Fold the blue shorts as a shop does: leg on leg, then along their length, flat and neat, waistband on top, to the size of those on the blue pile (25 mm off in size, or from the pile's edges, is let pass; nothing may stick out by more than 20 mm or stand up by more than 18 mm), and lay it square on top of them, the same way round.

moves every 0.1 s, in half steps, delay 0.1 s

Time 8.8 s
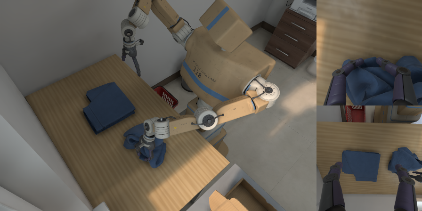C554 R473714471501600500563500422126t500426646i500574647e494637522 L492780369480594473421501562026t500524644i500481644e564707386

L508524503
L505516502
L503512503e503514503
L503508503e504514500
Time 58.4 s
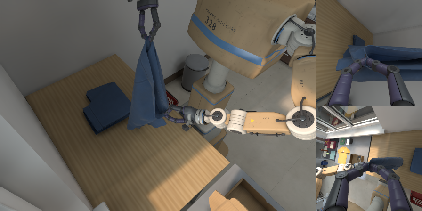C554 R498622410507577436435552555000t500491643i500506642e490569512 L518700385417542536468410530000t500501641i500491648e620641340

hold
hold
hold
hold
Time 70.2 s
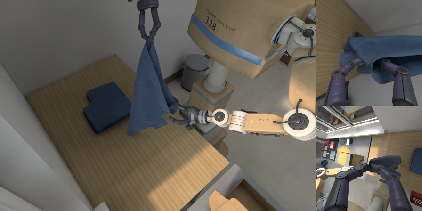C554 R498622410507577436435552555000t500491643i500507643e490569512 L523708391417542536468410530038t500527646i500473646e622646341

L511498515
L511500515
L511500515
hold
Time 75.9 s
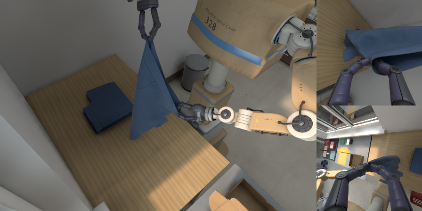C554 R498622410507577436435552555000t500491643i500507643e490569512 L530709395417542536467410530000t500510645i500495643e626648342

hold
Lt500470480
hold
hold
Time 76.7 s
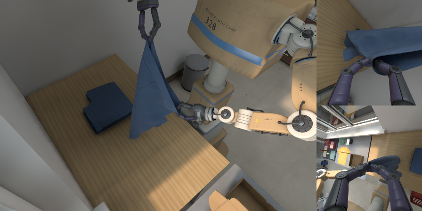C554 R498622410507577436435552555000t500491643i500507643e490569512 L531709395417542536467410530000t500510645i500496644e626648342

Li500538470
hold
Lt500469480
hold
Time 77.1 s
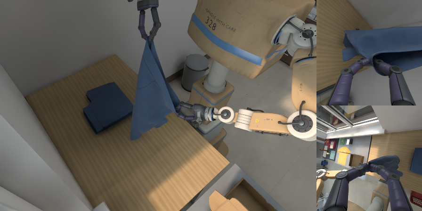C554 R498622410507577436435552555000t500491643i500507643e490569512 L530709395417542536468410530000t500511645i500496643e626648342

hold
hold
hold
hold
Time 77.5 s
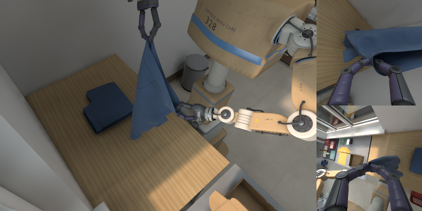C554 R498622410507577436435552555000t500491643i500507643e490569512 L530709395417542536468410530000t500511645i500497643e626648342

Li500536472
hold
hold
hold
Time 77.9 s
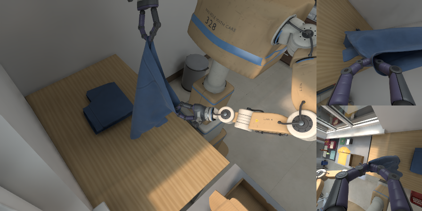C554 R498622410507577436435552555000t500491643i500507643e490569512 L530709395417542536468410530000t500511645i500498642e626648342

hold
hold
hold
hold
hold
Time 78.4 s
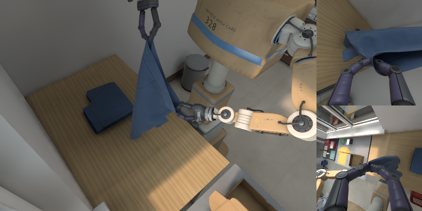C554 R498622410507577436435552555000t500491643i500507643e490569512 L530709395417542536468410530000t500511645i500498642e626648342

hold
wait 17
L500496500
R496496500 L499492489497500499500
R489496496499502503500 L499486478493498499500
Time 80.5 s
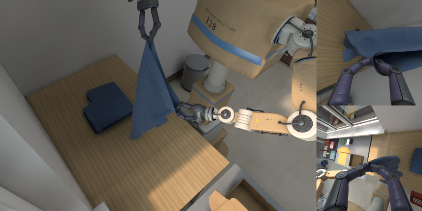C554 R498622410507577436435552555000t500491643i500507643e490569512 L530709395417542536468410530000t500511645i500498642e626648342

R486494493498502505500 L499482470491498500500
R486494493499502507500 L497480466491498500500
R483494492499504507500 L497480464488498499500
R481494491499504507500 L496476462488496499500
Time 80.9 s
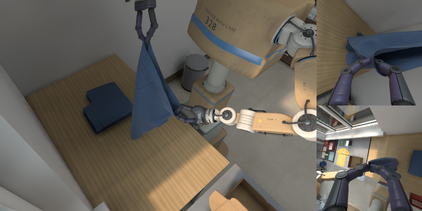C554 R495622409504577436434550556000t500491643i500507643e491569511 L530706388417545533467412535000t500511645i500498642e628644340

R480496490497504508500 L497474460488496497500
R480496490497504508500e505494487 L497474460488496497500e499466489
R478494490497504508500 L495472456486496498500
R475494489497504508500 L492468455484498499500
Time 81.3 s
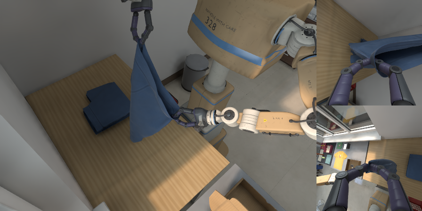C554 R490622406498576435433547557000t500491643i500507643e491568508 L529701379417549526464416541000t500511645i500498642e629638337

R474496488498504510500 L492466455484498499500
R474494488498504510500 L492464453484496499500
R474494488498504510500 L491462451484496499500
R474494486498504510500 L490460450483496497500
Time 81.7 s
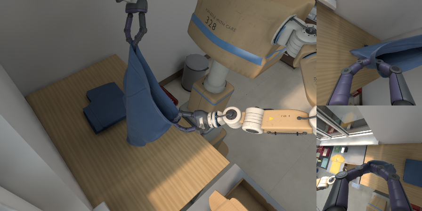C554 R484621402492575434432544558000t500491643i500507643e492568505 L527695369417552519462422550000t500511645i500498642e631631336

R472494487498504510500 L491460451483496497500
R472494487496504511500 L489458452483494497500
R472494487496506511500 L486454451483494497500
R469494486496506511500 L486452451481496498500
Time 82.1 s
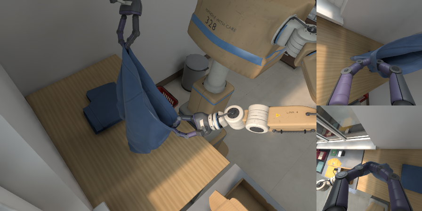C554 R478621398484573433430540560000t500491643i500507643e493568502 L525687357417556509459429558000t500511645i500498642e632624335

R469496486499504512500 L486452451481496498500
R469494486497504512500 L484450450481496498500
R471494485497506512500 L483450453481494498500
R469496486496506511500 L483448453481494498500e477462502
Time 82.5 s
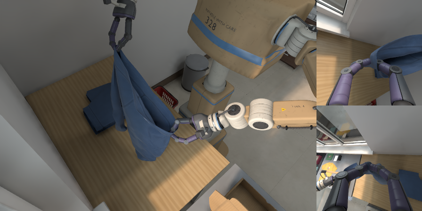C554 R471620394476570433429535561000t500491643i500507643e494568498 L521678346418558500456438565000t500511645i500498642e631617334

R469496486496506511500 L481446454481496498500
R469494486496504511500 L482446456481496498500
R469494486497504512500 L481446458481494498500
R470494487499506512500 L481446458481494498500
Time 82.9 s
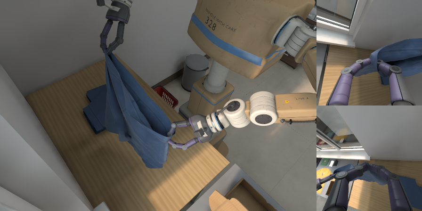C554 R464620390469567432429531563000t500491643i500507643e495570493 L517667334419558489453448571000t500510645i500498642e628610335

R470494487498506510500 L480446461481496498500
R471494485496504511500 L481444463481496498500
R472496487497504512500 L479444464481494498500
R473496488498504510500 L477444464483494497500
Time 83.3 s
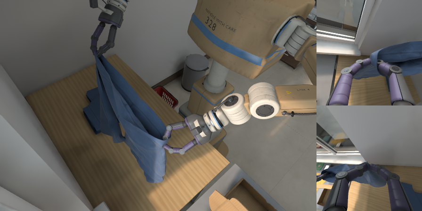C554 R457619385461563433429526565000t500491643i500507643e496572488 L513656324421557478449459576000t500510645i500498642e623604336

R470494487496506511500 L478444466483496497500
R470496487496506511500 L479446468483496497500
R473496488498504510500 L478446471481496498500
R475494489498504510500 L478448472482496499500
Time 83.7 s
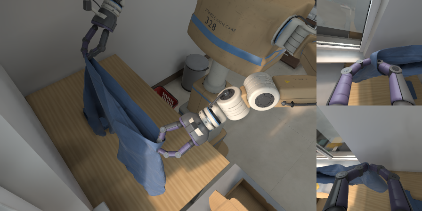C554 R450619381454559433430522568000t500491643i500507643e497574483 L508645316423556469446470579000t500511645i500498642e618598339

R475494489498504510500 L477446473484496499500
R478496490498504510500 L478450477486496498500
R478496490498504510500 L477450480486496498500
R476496491497504508500 L479452479486496498500
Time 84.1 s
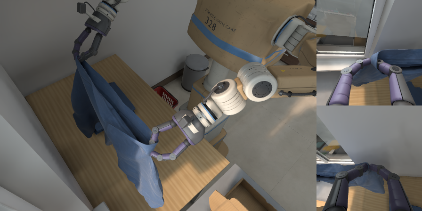C554 R444619378449555434430518569000t500491643i500507643e498577478 L503635309425553461444479580000t500511645i500498642e611593342

R479496492497504508500 L480454481487496500500
R481494493497504508500 L482458484487496500500
R482496495497502508500 L483460486487496500500
R485496496499502507500 L483462488488496499500
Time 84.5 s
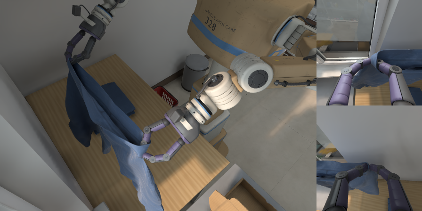C554 R439618375444551435431515571000t500491643i500507643e499580474 L498626304427550454441488580000t500511645i500498642e605589346

R485496496498502505500 L482464491490498498500
R489496496498502505500e501530478 L486468493491498500500
R495496503 L493480499
R499498507
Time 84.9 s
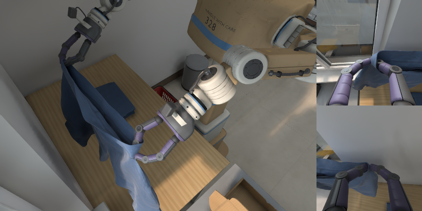C554 R436618372441548435431513571000t500491643i500507643e499583471 L494619300428548449440494580000t500511645i500498642e599587350

L504496505
hold
hold
hold
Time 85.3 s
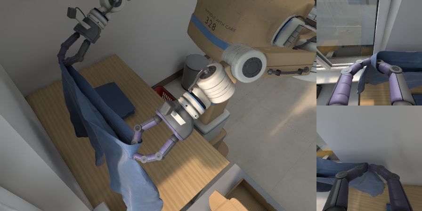C554 R435618372441547435431513572000t500491643i500507643e499584471 L494618300428547449440495580000t500511645i500498642e599587350

R502498508 L503498505
R502500510 L503498507
R502498510
hold
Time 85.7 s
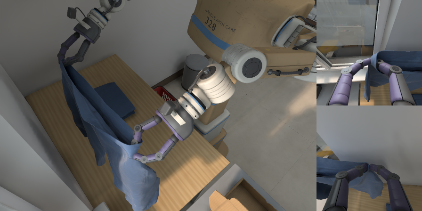C554 R435618373441547435431513572000t500491643i500507643e499584471 L494618300428547449440495580000t500511645i500498642e599587350

hold
hold
hold
R503500505 L503498505
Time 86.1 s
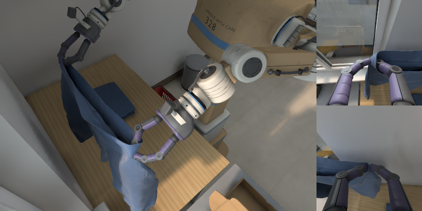C554 R435618373441547435431513572000t500491643i500507643e499584471 L494618300428547449440495580000t500511645i500498642e599587350

R503506505e502520490 L503506505e489510505
R502516508e502532490 L503516505e489522505
R502528508e500544491 L503526505e489536505
R503538505e500552491 L503536505e490546502
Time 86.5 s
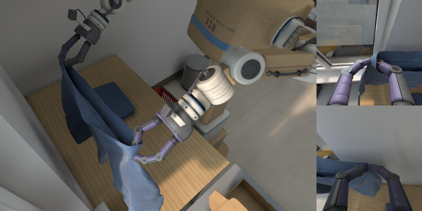C554 R435620373441547435431513572000t500491643i500507643e499586471 L494620300428547449440495580000t500511645i500498642e599589350

R503550505e498556492 L504548505e491552500
R503550505e498554492 L504550505e491554500
R503544507e500554491 L504544505e490552502
R503542507e500554491 L503540505e490550502
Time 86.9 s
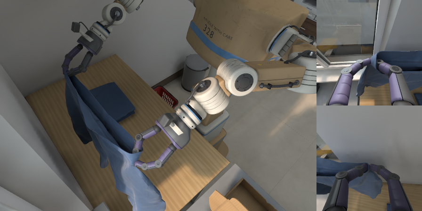C554 R435631373441547435431513572000t500491643i500507643e498595471 L494631300428547449440495580000t500511645i500498642e599598350

R503538507e502552490 L503536505e488548503
R503538507e502552490 L502538504e488548503
R503538505e502552490 L503538503e489546505
R501544506e500554491 L504542505e490548502
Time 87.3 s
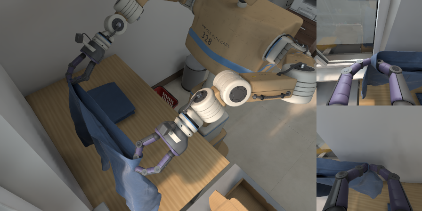C554 R435640373441547435431513572000t500491643i500507643e498605471 L494640300428547449440495580000t500511645i500498642e599608350

R503544505e500554491 L503542505e490550502
R503538505e500552491 L502538504e490548502
R503536507e502550490 L502534504e490546502
R502534508e503548492 L504534505e491544504
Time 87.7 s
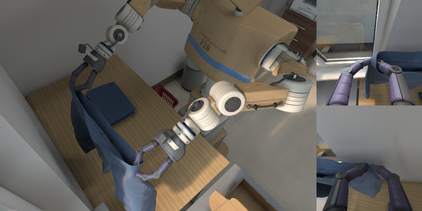C554 R435649373441547435431512572000t500491643i500507643e498614471 L494649300428547449440495580000t500511645i500498642e599617349

R503540505e502552490 L504538505e491548504
R503542505e500556491 L503540505e490550502
R503534505e502552490 L502534504e488548503
R501524506e505546491 L502524504e489540505
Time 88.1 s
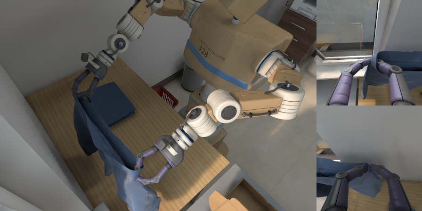C554 R435658373441547435431513572000t500491643i500507643e497623471 L494658300428547449440495580000t500511645i500498642e599626349

R503510505e505530491 L503510505e489524505
R503500507
hold
hold
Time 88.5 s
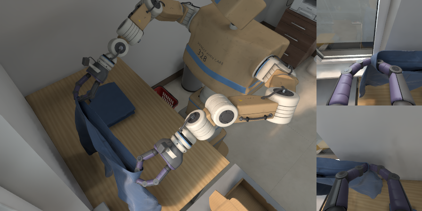C554 R435662373441547435431513572000t500491643i500507643e498628471 L494661300428547449440495580000t500511645i500498642e599631350

hold
hold
hold
hold
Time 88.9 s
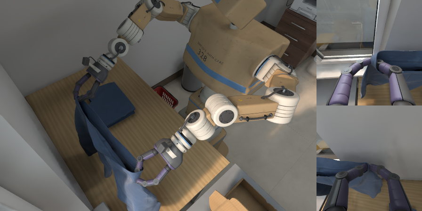C554 R435662373441547435431513572000t500491643i500507643e498628471 L494662300428547449440495580000t500511645i500498642e599631350

hold
R503498505
hold
hold
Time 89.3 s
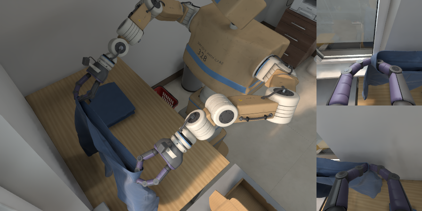C554 R435662373441547435431513572000t500491643i500507643e498628471 L494662300428547449440495580000t500511645i500498642e599631350

hold
hold
hold
hold
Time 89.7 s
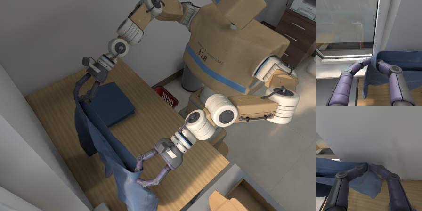C554 R435662373441547435431513572000t500491643i500507643e498628471 L494662300428547449440495580000t500511645i500498642e599631350

hold
hold
hold
hold
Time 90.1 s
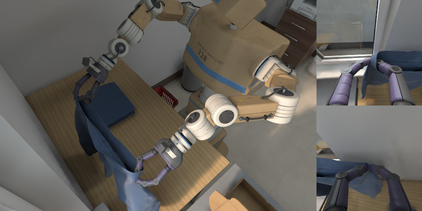C554 R435662373441547435431513572000t500491643i500507643e498628471 L494662300428547449440495580000t500511645i500498642e599631350

hold
hold
hold
hold
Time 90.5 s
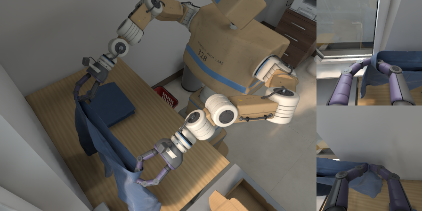C554 R435662373441547435431513572000t500491643i500507643e498628471 L494662300428547449440495580000t500511645i500498642e599631350

hold
hold
hold
hold
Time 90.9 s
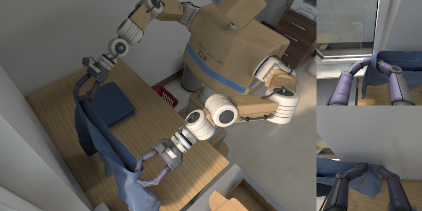C554 R435662373441547435431513572000t500491643i500507643e498628471 L494662300428547449440495580000t500511645i500498642e599631350

hold
hold
hold
hold
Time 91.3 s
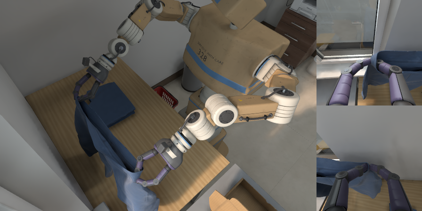C554 R435662373441547435431513572000t500491643i500507643e498628471 L494662300428547449440495580000t500511645i500498642e599631350

hold
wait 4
R496508502499502503500 L499508498498500501500
R493520499 L497520493
R489526496500502504500 L493526490496498502500
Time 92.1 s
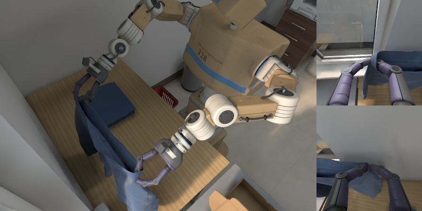C554 R435662373440547435432512572000t500491643i500507643e498629471 L494662300428547448440495580000t500511645i500498642e599632349

R489524494500502504500 L491524491497498503500
R489524496498504505500 L494524492497500503500
R493524499498504505500e499538483 L497522493
R505532506501502502500 L505530502
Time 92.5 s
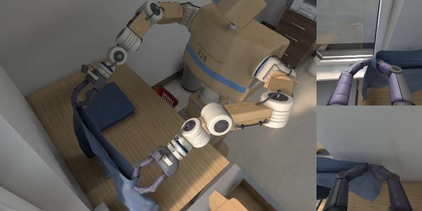C554 R432668371438545436432511573000t500491643i500507643e498634468 L492668297428545447439495579000t500511645i500498642e597636348

R516536519504500498500 L517534514501500497500
R529534529 L530534526503500497500
R536530536503500497500 L538528535503500497500
R542528538503500497500 L543526535503500497500
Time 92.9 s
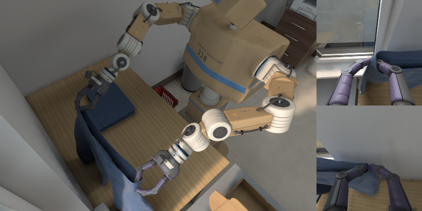C554 R434676372437545437433509574000t500491643i500507643e494635471 L494676298428546447439495579000t500511645i500498642e600638346

R542526538505500496500 L543526535502500495500
R539528537505500496500 L542528533502500495500
R538528535505500496500 L540526534503500497500
R539532533505500496500 L539530533505500496500
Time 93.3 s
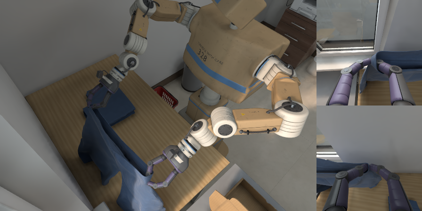C554 R442682380438549438433509574000t500491643i500507643e491632477 L503683306430548448439496579000t500511645i500498642e608639342

R537534533505500496500 L538534531504500494500
R537538533505500496500 L537536532504500494500
R535536532505500496500 L537536532504500494500
R537538533505500496500 L537538533504500494500
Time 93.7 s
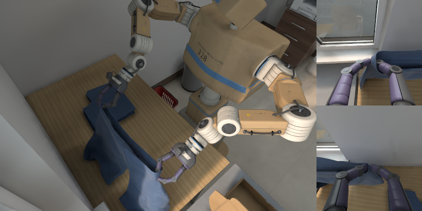C554 R450689385440552439433509574000t500491643i500507643e488632480 L510689311431551449439496579000t500511645i500498642e613640340

R537538533505500496500 L537538533504500494500
R537538533505502496500 L537536532505500496500
R537538532505502496500 L537536532505500496500
R536538530505500496500 L537538532504500494500
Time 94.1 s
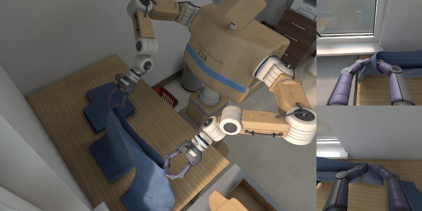C554 R458699393441556442434508575000t500491643i500507643e487633481 L519699318433556451438496579000t500511645i500498642e617643338

R537540532506500493500 L537540532504500494500
R536542534506500493500 L537540532504500494500
R537542533506500495500 L537540533506500493500
R537542532506500495500 L537542533505500491500e502506499
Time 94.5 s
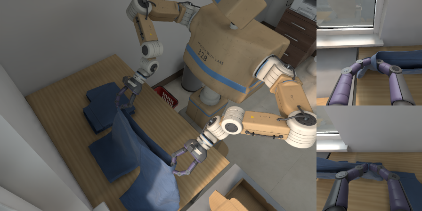C554 R466708399444560443434509575000t500491643i500507643e486636481 L526708324435560452438496579000t500511645i500498642e619645337

R537542532506500495500 L538542531503500492500
R537540532506500493500 L537538532504500494500
R537540533506500493500 L537540533506500493500
R537542533506500495500 L535540532506500493500
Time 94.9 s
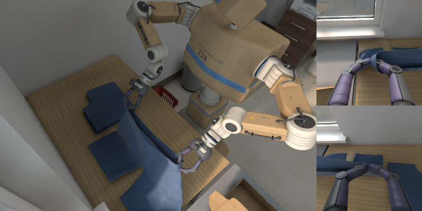C554 R474718405446565446434508575000t500491643i500507643e486639479 L534718331439564454438496578000t500511645i500498642e620648336

R537542532506500495500 L537540532504500494500
R537542532506502495500e509516481 L537542532504500494500
R534538531505502496500 L534538531506500493500
R523522520503500497500 L523522520
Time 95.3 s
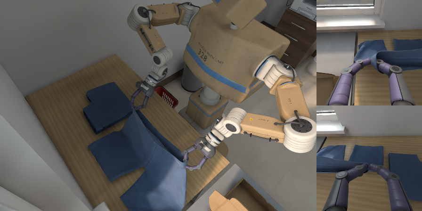C554 R481728411449569449435508576000t500491643i500507643e487643475 L542728337442569457438496578000t500511645i500498642e620652336

hold
hold
L499496503
hold
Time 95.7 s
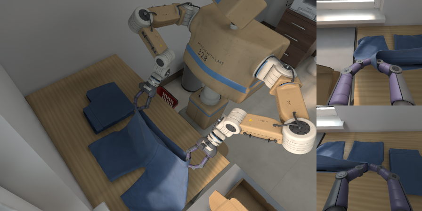C554 R484731414450571450435508576000t500491643i500507643e488645474 L545731339443571458438496578000t500511645i500498642e620653336

hold
R501496502
R500496500 L499494503
hold
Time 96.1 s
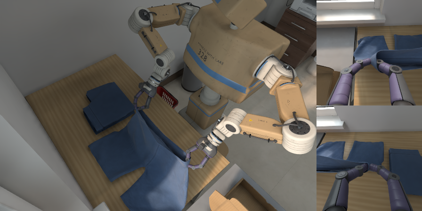C554 R484731414450571450435508576000t500491643i500507643e488645474 L545731339443571458438496578000t500511645i500498642e620653336

hold
hold
hold
hold
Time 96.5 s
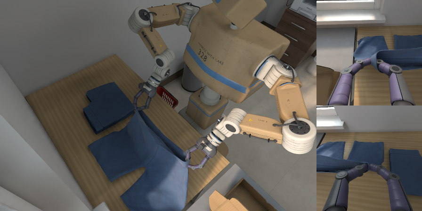C554 R484731413450571450435508576000t500491643i500507643e488645474 L544731339443571458438496578000t500511645i500498642e620653336

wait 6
L499496503
R496496502 L496496502 B498501500
R492496502 L494496501 B496502500
R492496502 L492496502 B495502500
R489498501 L489496501 B494502500
